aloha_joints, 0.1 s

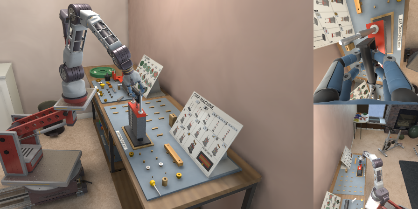R joints 43 21 100 26 53 110, 755 -326 287, 35 15 -93, -91 -19 -37, 0, tips 18 -6 143, 18 3 144, -18 9 145, -18 -1 143. Torso joints 418. Base. Camera 830 -1467 798, 2 90 -44, 100 0 4
[0.751, 0.370, 1.741, 0.452, 0.922, 1.913, 0.00, 0.018, -0.006, 0.143, 0.018, 0.003, 0.144, -0.018, 0.009, 0.145, -0.018, -0.001, 0.143, 0.418, 0.000, 0.000, 0.000]

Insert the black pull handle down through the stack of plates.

[0.750, 0.387, 1.762, 0.463, 0.888, 1.893, 0.00, 0.018, 0.013, 0.132, 0.018, -0.027, 0.123, -0.018, -0.024, 0.124, -0.018, 0.027, 0.123, 0.418, 0.000, 0.000, 0.000]
